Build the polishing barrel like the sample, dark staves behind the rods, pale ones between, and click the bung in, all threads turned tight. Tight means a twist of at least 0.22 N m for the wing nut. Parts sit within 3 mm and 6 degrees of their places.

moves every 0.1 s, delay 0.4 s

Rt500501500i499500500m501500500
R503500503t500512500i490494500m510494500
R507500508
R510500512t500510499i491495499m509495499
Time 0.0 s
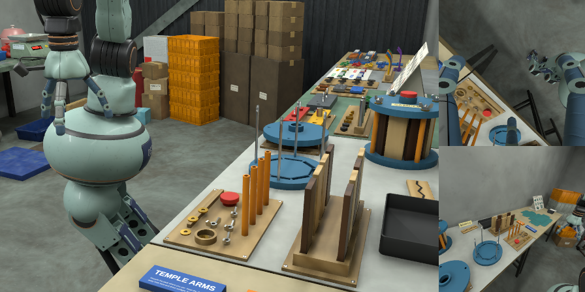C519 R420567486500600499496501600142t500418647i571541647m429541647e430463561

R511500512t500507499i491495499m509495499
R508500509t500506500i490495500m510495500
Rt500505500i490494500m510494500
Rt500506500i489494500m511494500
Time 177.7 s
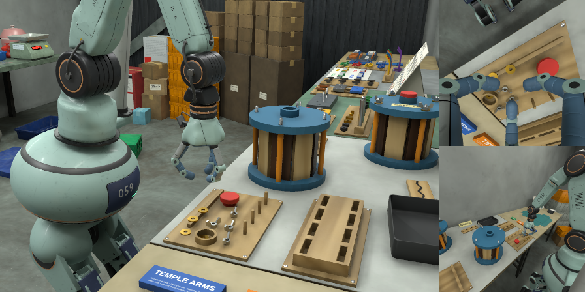C519 R493608487500600501599500515031t500473634i519511631m481511631e460468507

hold
hold
R501505500499501500500i501500500
R502511500
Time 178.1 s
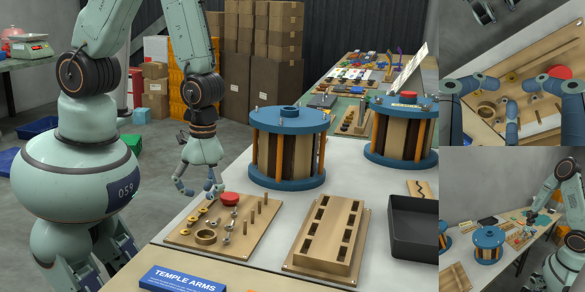C519 R492614486500600501599500515035t500473633i521513632m478512632e464471504

R502517500
R501520500t500505500i496498500m504498500
R500518500
R500512500t500505500i496498500m505498500
R500505500t500503500i496498500m505498500
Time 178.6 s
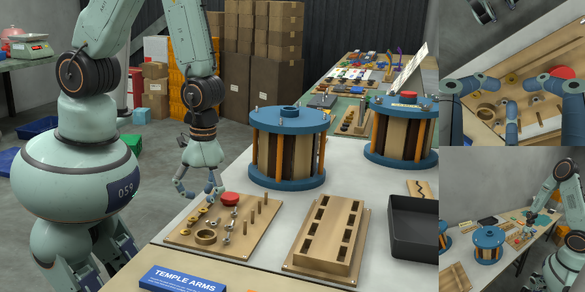C519 R493617486500600500599500514036t500474633i522513632m477513633e468474502

Rt500503500i496498500m504497500
Rt500503500i496498500m504497500
Rt500504500i496497500m504497500
Rt500504500i496497500m505498500
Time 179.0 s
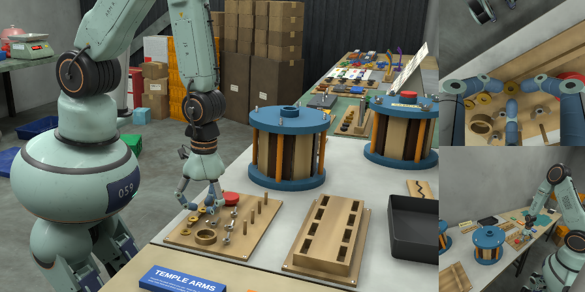C519 R493624486500600500599500515028t500479633i519511632m481511633e472478500

Rt500501500i498499500m502499500
Rt500502498i496498497m505497497
R500497500t500505496i491495494m509495493
R500492500t500508494i488494491m512493490
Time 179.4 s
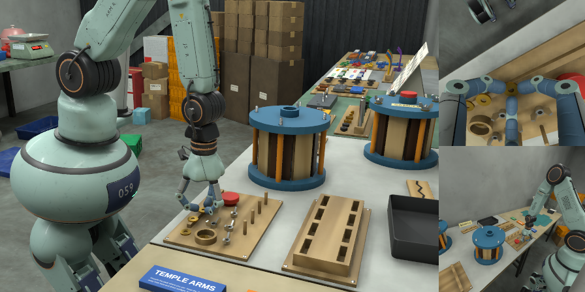C519 R493624486500600500599500515018t500483633i515508633m486508633e472478500

R500484500
R501477501m512494491
R504466505t500507495
R508457510
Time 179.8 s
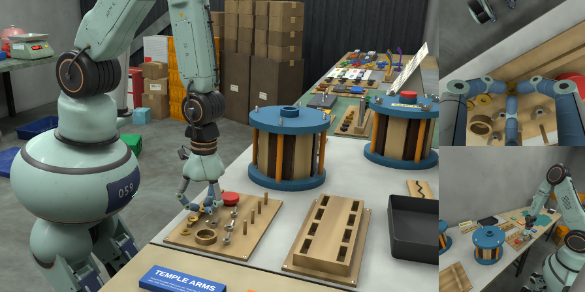C519 R493624486500600500599500515017t500483633i515508633m486508634e472478500

R514452518
R520453527
R527461535500500500500
R532469541
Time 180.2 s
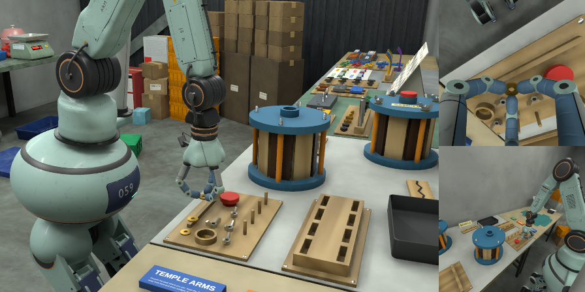C519 R494611488500600500599500514017t500483632i515508633m486508634e460468508

R535475545
R535479547
R536481547
R537480548
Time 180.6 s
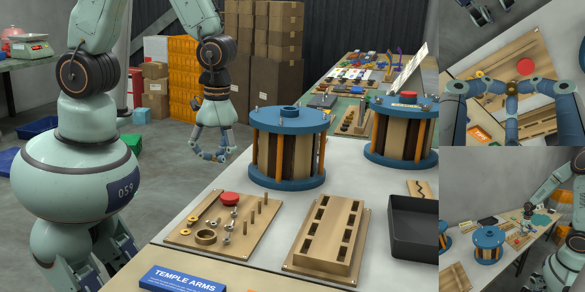C519 R502594498500600499599500514017t500483632i515508633m486508634e451463516

R537480548500500500500
R536481547
R536481548
R536480548
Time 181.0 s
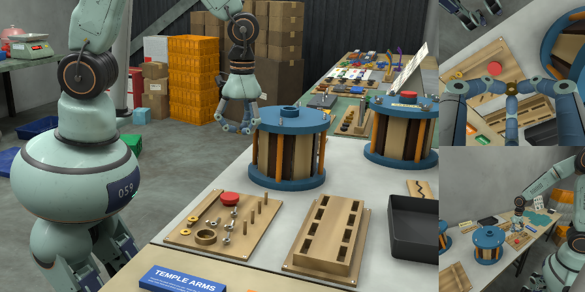C519 R519582521500600499599500514017t500483632i515508633m486508634e454463523

R536481547
R536481547
R535480547
R533482544
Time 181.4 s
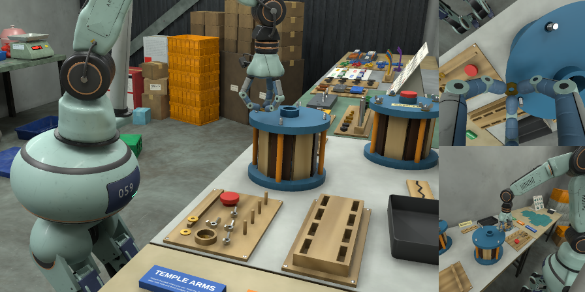C519 R534573541500600499599501514017t500483632i515508633m486508634e462467529

R529487539
R523495531
R515509520
R509520511
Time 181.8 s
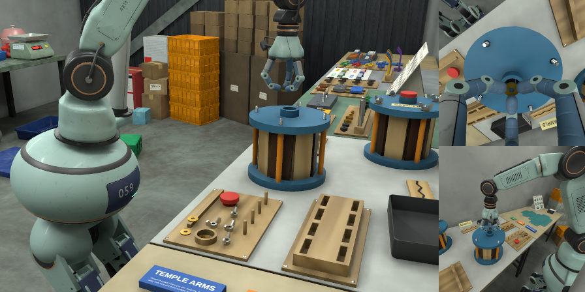C519 R547566559499600499599501514017t500483632i515508633m486508634e471472535

R504521504t500506497m512493490
R501517501
R500509500
hold
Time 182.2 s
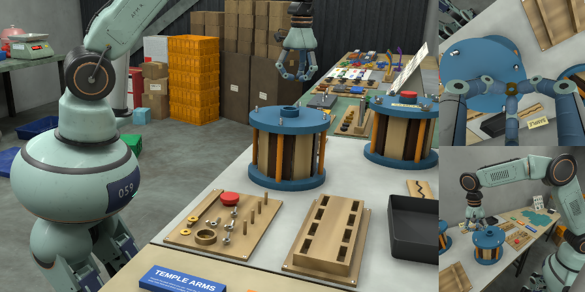C519 R557564573499600499599501514017t500483632i515508633m486508634e480480543

hold
hold
R500506499500500501500
R501513499499500502500
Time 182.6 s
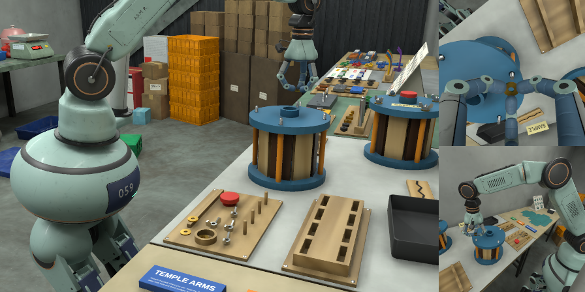C519 R559571574500600500599500514017t500482633i514508633m486507633e482482544

R501517500499500502500t500508495i488495492m512494491
R501516501
R500512500
R500509499
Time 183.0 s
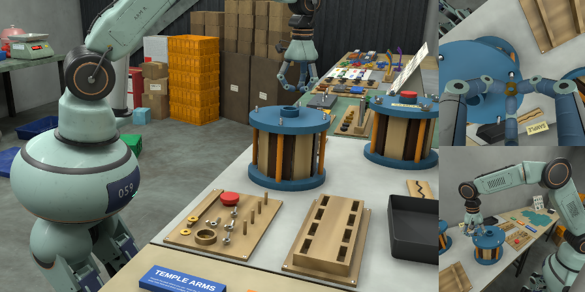C519 R559572574499600499599501514017t500482633i515508633m486507633e483483544

R500508500
R500509500
R500508500
R500508500
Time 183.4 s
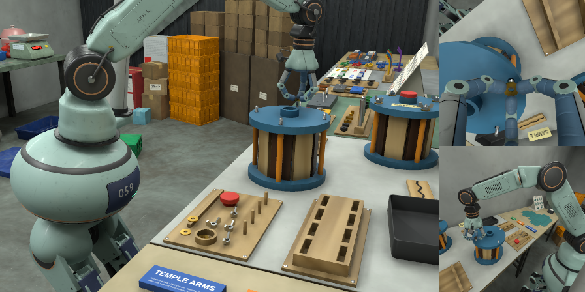C519 R559579574498600499599503514017t500482633i515508633m486507633e485485545

hold
hold
R500500500
hold
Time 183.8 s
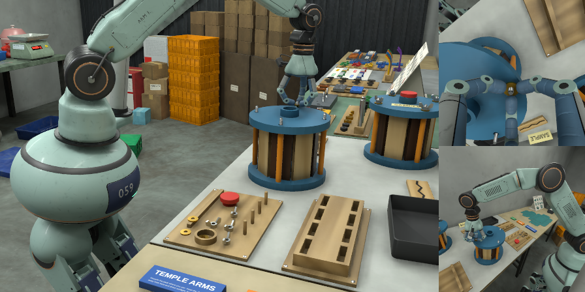C519 R559582574498600499599502514017t500482633i515508633m486507633e486486545

Rt500506496i491497494m509496493
Rt500502499i497499498m503498498
Rt500499500i501500500m499500500
Rt500496500i503502500m497502500
Rt500494500i505503500m495503500
Rt500494500i506504500m493505500
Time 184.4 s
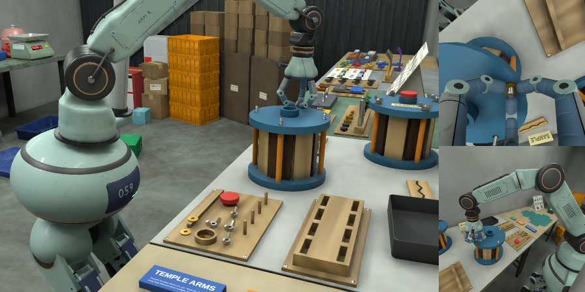C519 R559583574498600499599502514017t500482633i515508633m486507633e486487545

hold
Rt500499499
hold
hold
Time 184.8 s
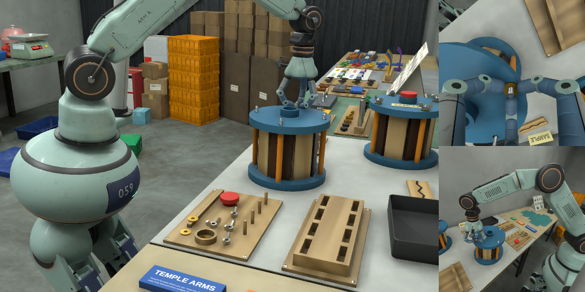C519 R559583574498600499599502514026t500478633i518510633m483509633e486487545

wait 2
R499493500
R499484498
R495473493500502500500
R490466486500505500500t500498500i501501500m499501500
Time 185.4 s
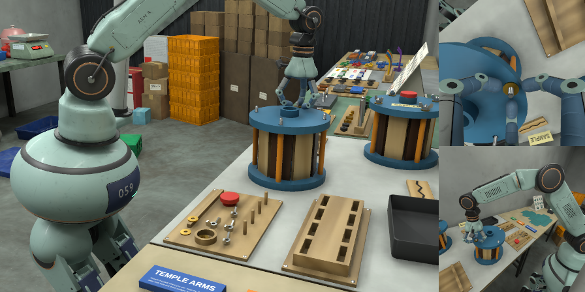C519 R559583574498600499599502514033t500476632i521512633m478512633e486487545

R481473475500508500500
R474486464500511500500t500499500i501501500
R468500455500513500500
R464510451499515500500
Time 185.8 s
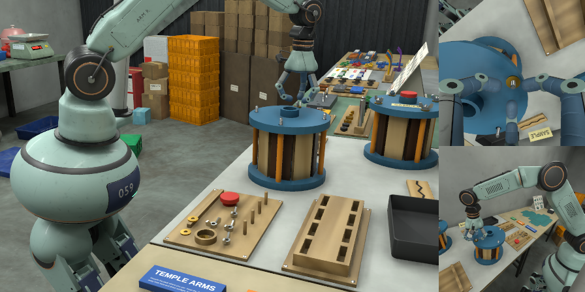C519 R557575572498600499599502512033t500476632i521512633m478512633e482481542

R463514450499516500500
R463515450500515500500
R463514450500515500500
R463515450499516500500
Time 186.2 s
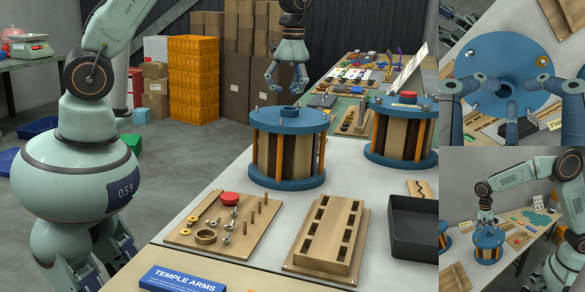C519 R546570556498600500600502495036t500474632i522513633m478513633e469471533

R463515450499515500500
R463515450499515500500
R463514449499515500500
R463514449500515500500
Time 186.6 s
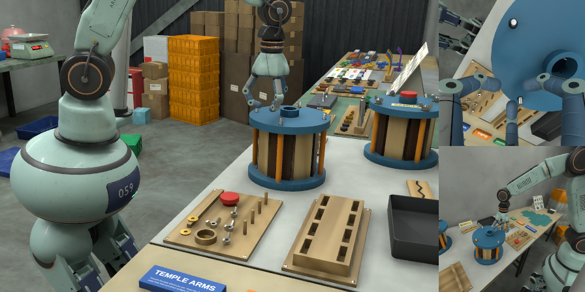C519 R532576536499600500597501475036t500474632i522513633m477513633e460466526

R464514451500515500500
R464515451499515500500
R464515450499515500500
R464517450499516500500
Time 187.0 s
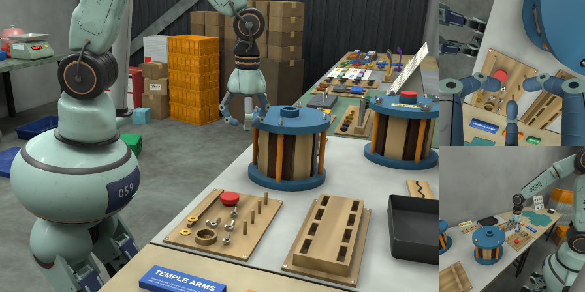C519 R513583512500600500587500451036t500474632i522513633m477513633e450462519

R468526455499514501500
R473535462499511501500
R483543475499507500500
R491546486499504500500
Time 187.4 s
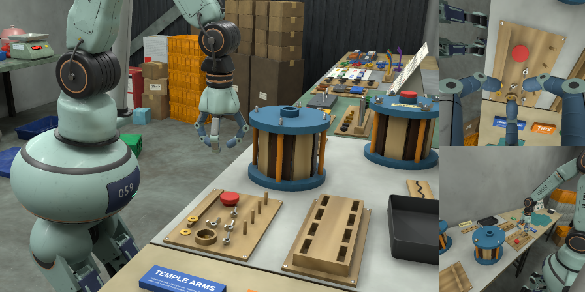C519 R498590490501600501574500432036t500474632i522513633m477513633e447461515

R497536495
R500522499
R500510500
R500503500500500500500
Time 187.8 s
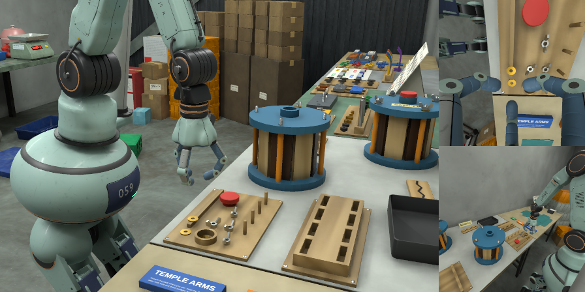C519 R487606476501600500563500422036t500474632i522513633m477513633e458468502

hold
hold
R501505500
R501511499
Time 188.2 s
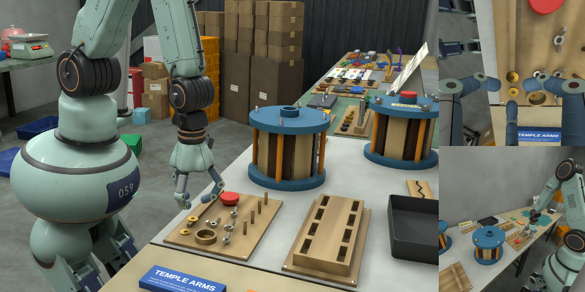C519 R487614476500600500562500422036t500474632i522513633m477513633e462472499

R502517499
R501521499t500505501i495497500m505497500
R500519499t500505501
R500512500t500505500m505497500
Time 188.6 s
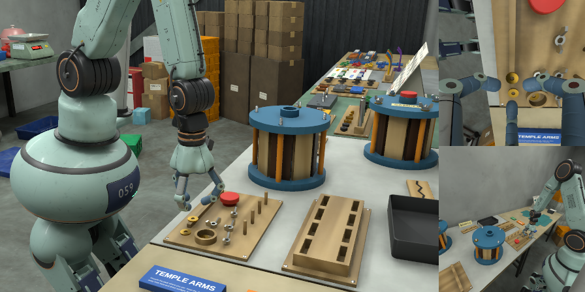C519 R487616475500600500562500422036t500474632i522513633m477513633e464473497

Rt500504500i495497500m505497500
R500501500i495497500m505497500
Rt500503500i495497500m505497500
Rt500504499i495497499m505497499
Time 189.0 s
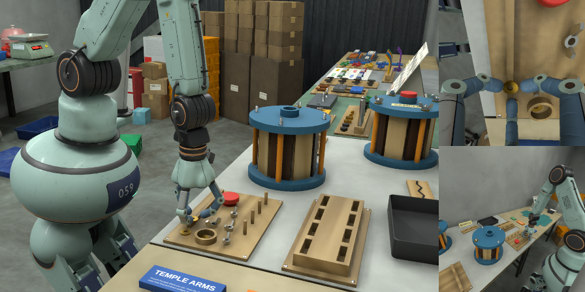C519 R488624475500600500562500422026t500479633i518510633m482511633e469478493

Rt500499499i495497499m500500499
Rt500502498i497498497m504498497
Rt500504497i494497495m507496495
R500496500t500506497i495497495
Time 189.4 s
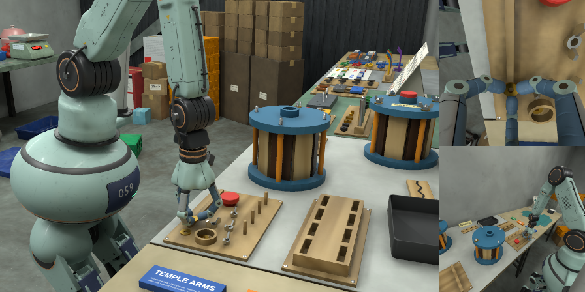C519 R488624475500600500562500422018t500482634i513508633m486508634e469479493

R500491500i494496496m508495495
R501483501t500506496i493496495m509495494
R503475503t500507496i493495495m510494494
R512466509i492495494m511494493
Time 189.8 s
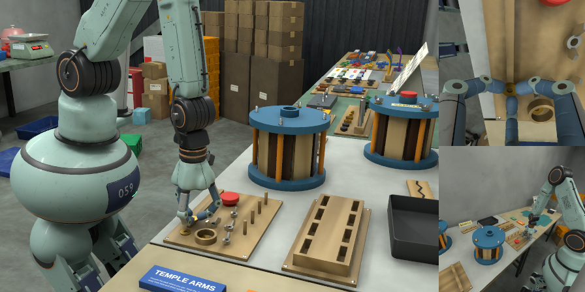C519 R488624475500600500562500422017t500481633i512507632m486508633e469478493

R522461517t500508495i491494493m511493492
R534463527
R542469533t500509495i490494493m512493491
R546472536
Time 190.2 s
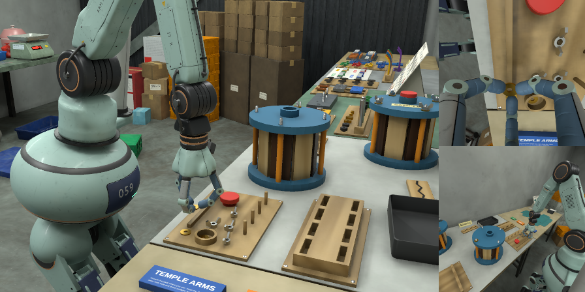C519 R490613477500600500562500422017t500481633i512507632m486508634e462471500

R546473537
R548473538
R548473538
R547473537
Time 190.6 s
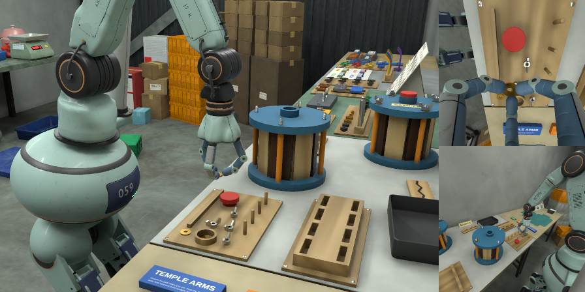C519 R504600488500600499562499422017t500481633i512507632m486508633e459467509

R546473536
R546474536
R547474537
R547473538500500500500
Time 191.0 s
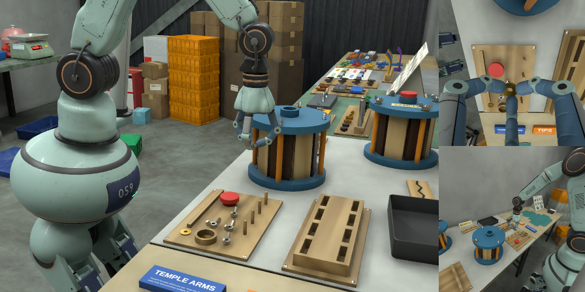C519 R524588505500600500562500422017t500481633i512508632m486508633e461467516

R547473537
R546474536
R545475536
R539481531
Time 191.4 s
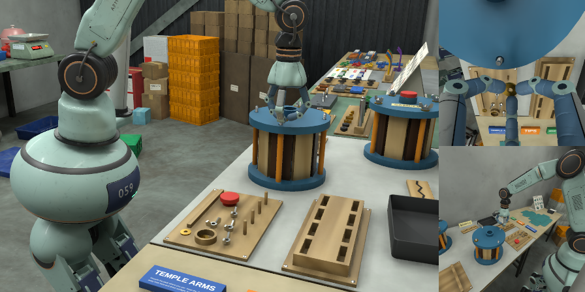C519 R547574523500600500562500422017t500481633i512508632m486508633e470472523

R532489525
R522504517
R513518510
R506521504
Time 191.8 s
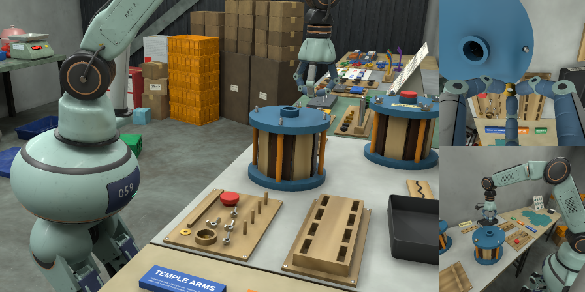C519 R564565536499600500562500422017t500481633i512508632m486508633e479478528

R502516501
R500509500t500509494i491493493m513492490
hold
hold
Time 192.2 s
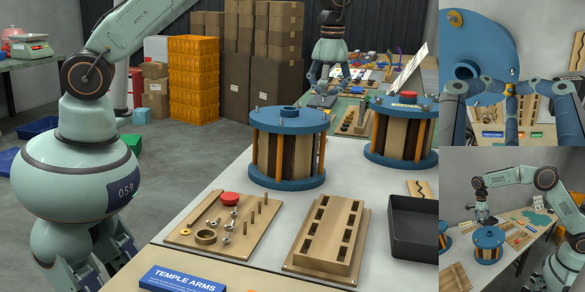C519 R572568543499600500562500422017t500481633i512508632m486508633e488486532

hold
R500496499
R499491500
R498485501
R494482502
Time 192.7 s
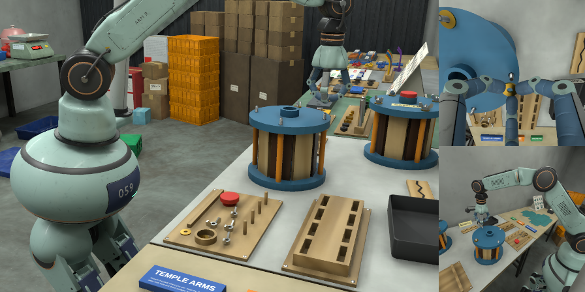C519 R572571543500600500562500422017t500481633i512507632m486508633e489487532

R483484506
R471490511
R458494516
R448498520500500500500
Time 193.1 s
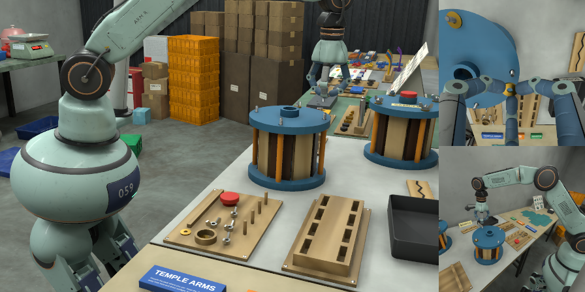C519 R571565544500600500562500422017t500481633i512507632m486508633e487485532

R443499522
R444500522
R449500519
R456503517
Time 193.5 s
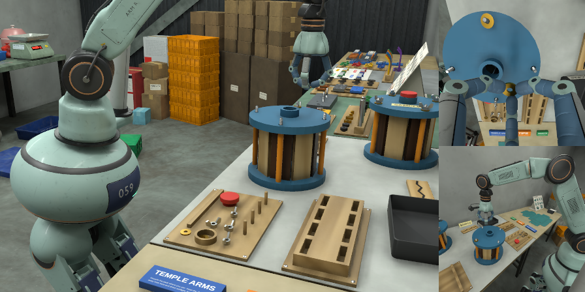C519 R554563550501600500562500422017t500481633i512507632m486508633e473473532

R469511512
R482518507
R493519503
R498515501
